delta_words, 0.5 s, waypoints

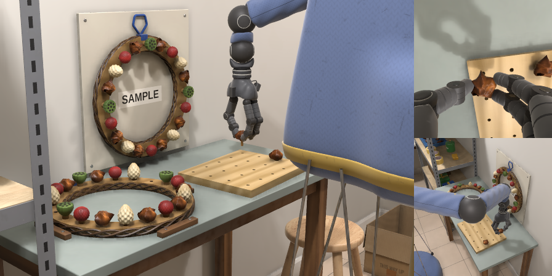R 114 456 1859, 2 100 -2, 67 -3 -74, 28, tips 0 -26 176, 15 25 178, -15 24 178. Base. Camera 546, 0 25 97, 100 0 0

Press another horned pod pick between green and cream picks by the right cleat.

R left 77 up 29 near 81 tipaway 1 cw 17 close 15t500515495i500490497m500487497 B500500500
